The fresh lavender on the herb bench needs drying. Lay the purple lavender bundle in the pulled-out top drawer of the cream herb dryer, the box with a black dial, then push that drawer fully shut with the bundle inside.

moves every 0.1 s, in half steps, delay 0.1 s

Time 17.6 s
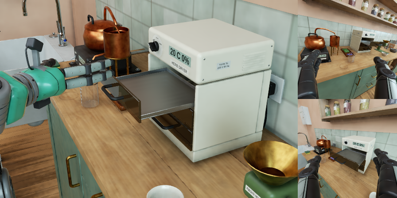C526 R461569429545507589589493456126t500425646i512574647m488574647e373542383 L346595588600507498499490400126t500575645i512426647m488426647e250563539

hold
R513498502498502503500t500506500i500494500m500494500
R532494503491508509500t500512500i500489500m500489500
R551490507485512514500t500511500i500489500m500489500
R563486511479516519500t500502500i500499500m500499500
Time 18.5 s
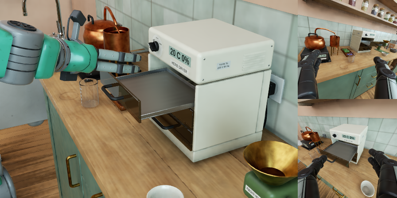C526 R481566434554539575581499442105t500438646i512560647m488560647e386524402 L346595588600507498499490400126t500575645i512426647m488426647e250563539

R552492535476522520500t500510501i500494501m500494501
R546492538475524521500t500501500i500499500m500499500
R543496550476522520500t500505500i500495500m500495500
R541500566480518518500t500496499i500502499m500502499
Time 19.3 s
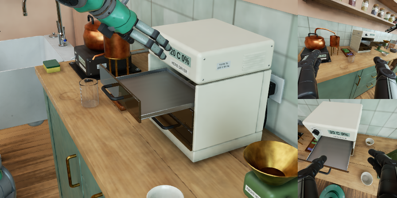C526 R497568463554571545565498424103t500439646i512560647m488560647e399520451 L346595588600507499499490400126t500575645i512426647m488426647e250563539

R482520610494506505500e478546592
R473522609494504505500e471550585
R465522608494504505500e467552577
R461524605495504506500e465552569
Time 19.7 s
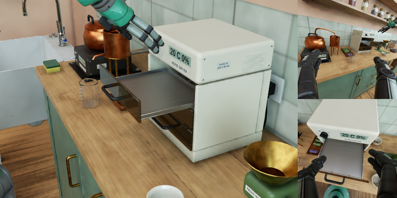C526 R492573486553575539562497422104t500438646i512560647m488560647e393531470 L346595588600507498499490400126t500575645i512426647m488426647e250563539

R460528604495504506500e468552561
R458532603495504506500e469540544
R459534601495504506500e468522524
R460538600494504508500e475508511
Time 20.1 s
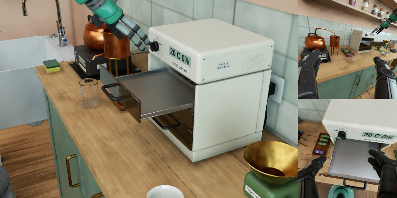C526 R483579508551579534559496419104t500438646i512560647m488560647e386540481 L346595588600507498499490400126t500575645i512426647m488426647e250563539

R462544598494504508500e485504511
R464546598494504505500e490504515
R467554594494504505500e499504519
R469560591495506506500e508506523
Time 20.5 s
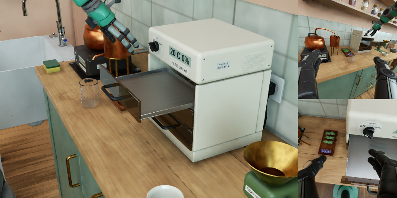C526 R475590528548583527556494417104t500438646i512560647m488560647e384541484 L346595588600507498499490400126t500575645i512426647m488426647e250563539

R471564588497504505500e516508526
R474568585497502505500e517510527
R478578578498502503500e521512530
R481584575e517522534
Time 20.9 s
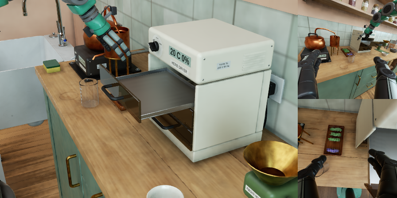C526 R470605546546586522554493416104t500438646i512560647m488560647e388544491 L346595588600507499499490400126t500575645i512426647m488426647e250563539

R483588569e513530537
R486592564e515532538
R489596556e516536539
R493598547e514544539
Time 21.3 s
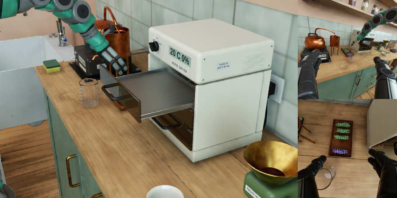C526 R466624560546586522554493416104t500438646i512560647m488560647e391551500 L346595588600507499499490400126t500575645i512426647m488426647e250563539

R497588535e514538535
R500566524e514528525
R502542514
R502518504
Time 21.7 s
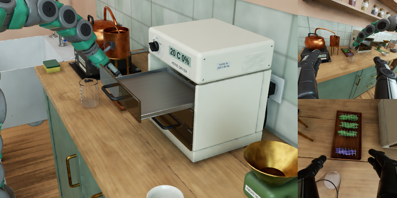C526 R465639566546586522554493416104t500438646i512560647m488560647e393558506 L346595588600507498499490400126t500575645i512426647m488426647e250563539

hold
hold
hold
R503502502
R516520509
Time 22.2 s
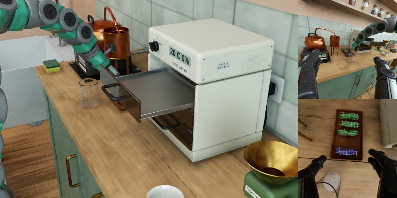C526 R466639566546586523554493416104t500438646i512560647m488560647e393558506 L346595588600507498499490400126t500575645i512426647m488426647e250563539

R527538517
R530546517
R522546511
R514542505
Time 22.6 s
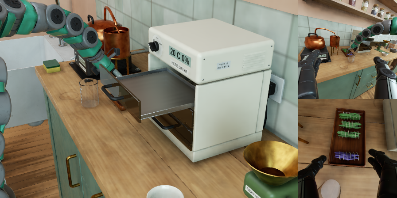C526 R471646570546586523554493416104t500438646i512560647m488560647e400564510 L346595588600507498499490400126t500575645i512426647m488426647e250563539

R506532502
R502518501
Re505496503
R500500500
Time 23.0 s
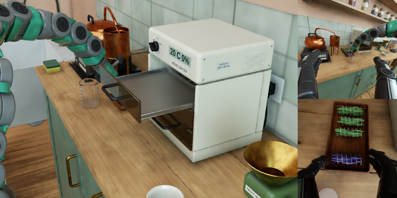C526 R472652570546586523554493416104t500438646i512560647m488560647e401566512 L346595588600507498499490400126t500575645i512426647m488426647e250563539

R500500500
Rt500504500i500498500m500498500
R500504500t500509500i500492500m500492500
R500508500t500510500i500494500m500494500
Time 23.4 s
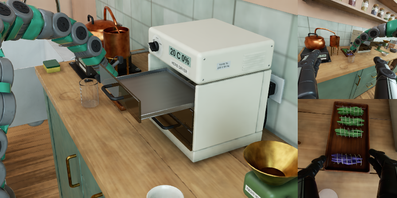C526 R472652570546586523554493416101t500440646i512559647m488559647e401565512 L346595588600507498499490400126t500575645i512426647m488426647e250563539

Rt500503500i500498500m500498500
R500504500t500504501i500497501m500497501
Rt500507501i500496501m500494501
hold
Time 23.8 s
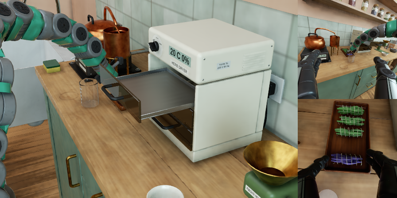C526 R472653570546586523554494416091t500446646i512553647m488555647e401566512 L346595588600507498499490400126t500575645i512426647m488426647e250563539

Rt500508500i500495500m500492500
R498500499t500508500
R497484498t500508500i500496499m500491500
R495462497t500508500m500489500
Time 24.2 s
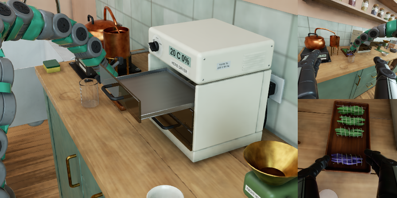C526 R472653570546586523554494416087t500448646i512548647m488555647e401565512 L346595588600507498499490400126t500575645i512426647m488426647e250563539

R492448497t500509500i500497500m500488500
R492448497m500487500
R495468497
hold
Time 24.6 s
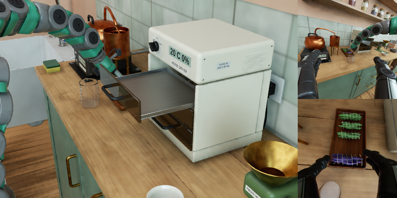C526 R470642569546585523554494416085t500448646i512545647m488555646e399560509 L346595588600507498499490400126t500575645i512426647m488426647e250563539

hold
hold
R500500500
hold
R499488494
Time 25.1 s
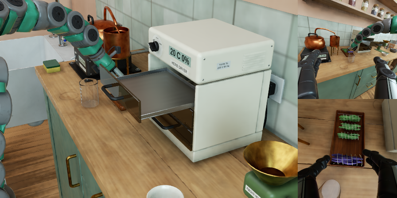C526 R470642569546586523554493416085t500448646i512545647m488555646e399560509 L346595588600507498499490400126t500575645i512426647m488426647e250563539

R496466485501500498500
R493438475503500495500
R490416466503500492500
R488402462503500492500
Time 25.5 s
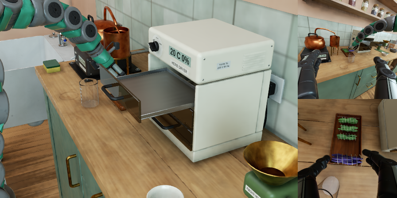C526 R469633565548584524554494416085t500448646i512544647m488555646e394553502 L346595588600507498499490400126t500575645i512426647m488426647e250563539

R488400462503500492500
R493400455503502492500
R496404448503502492500
R505414437503500492500
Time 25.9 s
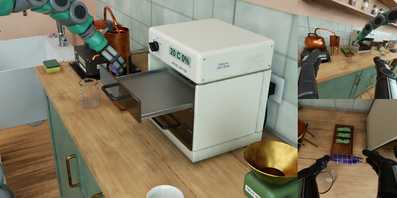C526 R467612556552581527554493416085t500448646i512544647m488555646e386542491 L346595588600507498499490400126t500575645i512426647m488426647e250563539

R515422427501500491500
R525438417500502493500
R533450410
R543472405
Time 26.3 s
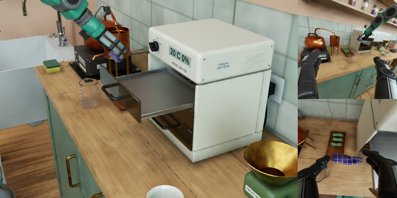C526 R471597540556578529554493416085t500448646i512544647m488555646e384534477 L346595588600507498499490400126t500575645i512426647m488426647e250563539

R549484405
R553492405
R556500405
R556504405
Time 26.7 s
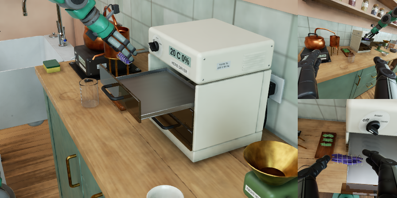C526 R481594519556578529553493416085t500448646i512544647m488555646e391527464 L346595588600507498499490400126t500575645i512426647m488426647e250563539

R556506408
R554516418
R544526438
R536534457
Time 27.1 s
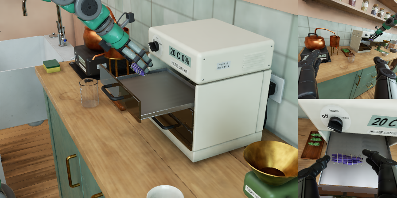C526 R492597502556578529553493416085t500448646i512544647m488555646e400524454 L346595588600507498499490400126t500575645i512426647m488426647e250563539

R530540472
R522542486
R518538496
R510528500
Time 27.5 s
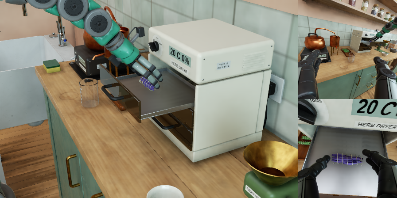C526 R498606497556578528553492416085t500448646i512544647m488555646e407526453 L346595588600507498499490400126t500575645i512426647m488426647e250563539

R503514500
hold
hold
hold
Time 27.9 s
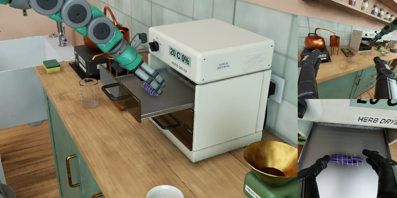C526 R499608497556578528553492415085t500448646i512544647m488555646e408527453 L346595588600507498499490400126t500575645i512426647m488426647e250563539

hold
R500502500499500502500t500505500m500493501
R502500501497500505500t500499500m500500501
R503500500497500505500i500501500m500501500
R498494499497500505500t500498500i500502500m500501500
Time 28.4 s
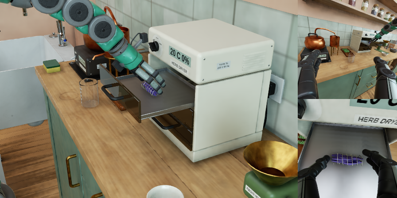C526 R499608496554579527553492415087t500447646i512545647m488557647e409526454 L346595588600507498499490400126t500575645i512426647m488426647e250563539

R483478493499502504500t500498500i500503500m500502500
R467458484503504502500t500497500i500504500m500503500
R449440475503504502500t500492500i500513500m500507500
R435430471504506505500t500490500i500518500m500512500
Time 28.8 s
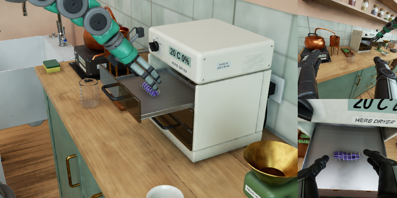C526 R492601493553580526551494414095t500443646i512550647m488560647e401524451 L346595588600507498499490400126t500575645i512426647m488426647e250563539

R422438464504508505500t500484500i500519500m500514500
R413456457504508505500t500485500i500513500
R408482454505510506500t500491500i500510499
R411512456505510506500t500496499e419516452
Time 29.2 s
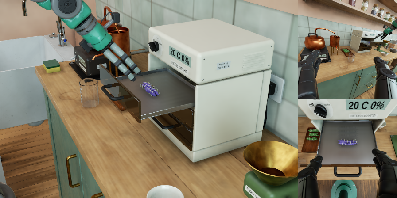C526 R475591485553581527546499411126t500425646i512571647m488574646e380523442 L346595588600507498499490400126t500575645i512426647m488426647e250563539

R439552468504510508500e454524465
R467582484504510508500e489528487
R491584496503508507500
R502570501
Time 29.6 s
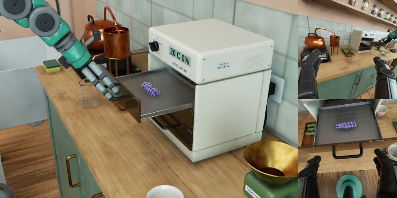C526 R466605480551582526540504408126t500425645i512574647m488574646e376529437 L346595588600507498499490400126t500575645i512426647m488426647e250563539

R503538502499502502500
R500512500500502500500
hold
hold
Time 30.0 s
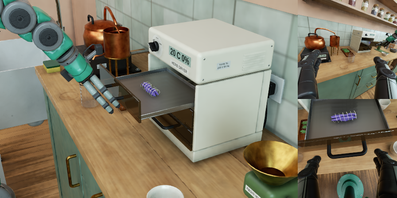C526 R467610481551582526539505408126t500424645i512574647m488574646e377530438 L346595588600507498499490400126t500575645i512426647m488426647e250563539

R517500507501500498500
R531500515503500495500
R539502518503500492500
R542502520504500491500
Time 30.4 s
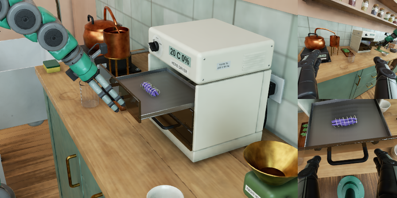C526 R472610483554580527539505408126t500424645i512574647m488574646e382529441 L346595588600507498499490400126t500575645i512426647m488426647e250563539

R552502527505500489500
R561502532505500489500
R565504532507500487500
R570502533508500486500
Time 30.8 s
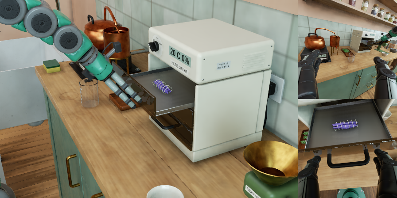C526 R485610490559575529539505408126t500424645i512574647m488574646e392529446 L346595588600507498499490400126t500575645i512426647m488426647e250563539

R567504533508500486500t500501501
R567502533508500486500
R563500533508500486500
R557500531507500487500
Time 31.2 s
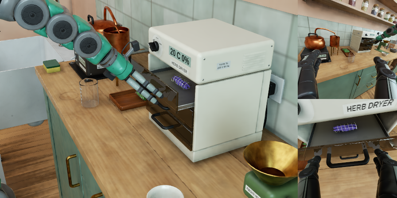C526 R499611497565568533539506408126t500425646i512574647m488574646e405530451 L346595588600507498499490400126t500575645i512426647m488426647e250563539

R542498523504500491500
R528498515502500494500
R521500512
R517500510
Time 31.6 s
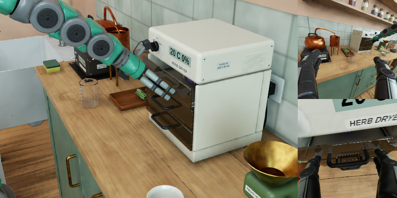C526 R506611500568565534540506408126t500425646i512574647m488574646e411531455 L346595588600507498499490400126t500575645i512426647m488426647e250563539

R511500505
Rt500500499
hold
hold
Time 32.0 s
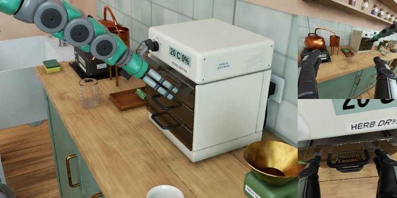C526 R507611501568565534540506408126t500424645i512574646m488574646e412531455 L346595588600507498499490400126t500575645i512426647m488426647e250563539

R484500491
R464498482t500501501
R442490471
R430480467
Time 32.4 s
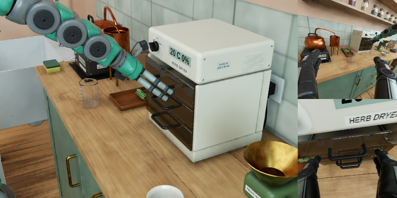C526 R500610497569564534540506408126t500425645i512574647m488574646e405531451 L346595588600507498499490400126t500575645i512426647m488426647e250563539

R427468465500500500500
R431464465
R442462471
R458468480
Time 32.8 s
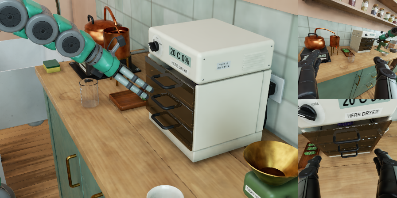C526 R486603490569564534540506408126t500425646i512574647m488574646e387530443 L346595588600507498499490400126t500575645i512426647m488426647e250563539

R477482488
hold
hold
hold
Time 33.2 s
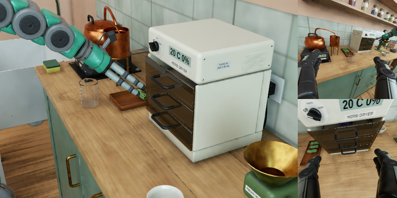C526 R483601489569564534540506408126t500425646i512574647m488574646e383530441 L346595588600507498499490400126t500575645i512426647m488426647e250563539

R500498500
hold
hold
hold
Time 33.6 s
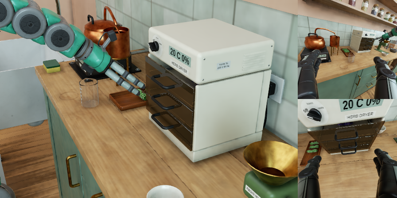C526 R483601489569564534540506408126t500425646i512574647m488574646e383530441 L346595588600507498499490400126t500575645i512426647m488426647e250563539

hold
hold
hold
hold
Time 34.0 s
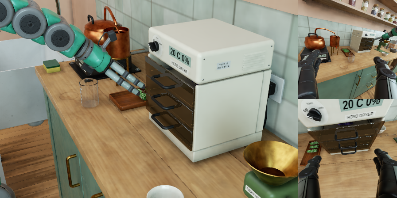C526 R483601489569564534540506408126t500425646i512574647m488574646e383530441 L346595588600507498499490400126t500575645i512426647m488426647e250563539

hold
hold
hold
hold
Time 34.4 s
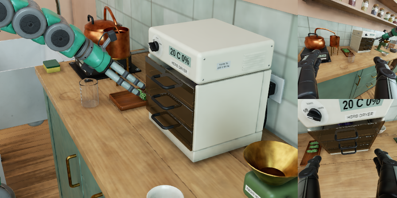C526 R483601489569564534540506408126t500425646i512574647m488574646e383530441 L346595588600507498499490400126t500575645i512426647m488426647e250563539

done
